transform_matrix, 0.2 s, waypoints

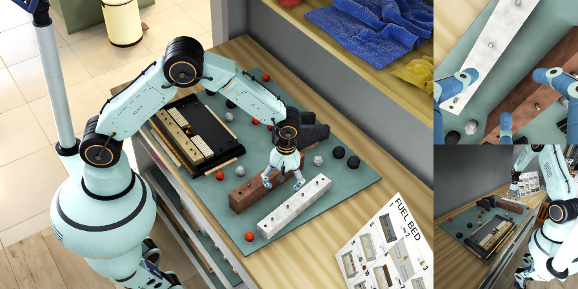R 436 -289 121, 0 1 -100, -27 96 1, 77, tips 0 -47 147, 40 23 146, -40 23 146. Base. Camera -273 -1142 1436, 34 61 -72, 85 -53 -5
matrix: -0.964 -0.266 -0.004 0.436 -0.266 0.964 0.006 -0.289 0.002 0.007 -1.000 0.121; gripper: 0.077; thumb: 0.000 -0.047 0.147; index: 0.040 0.023 0.146; middle: -0.040 0.023 0.146
base: 0.000 0.000 0.000

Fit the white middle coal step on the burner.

matrix: -0.982 -0.190 0.005 0.447 -0.190 0.982 -0.003 -0.320 -0.004 -0.004 -1.000 0.101; gripper: 0.078; middle: -0.041 0.024 0.146
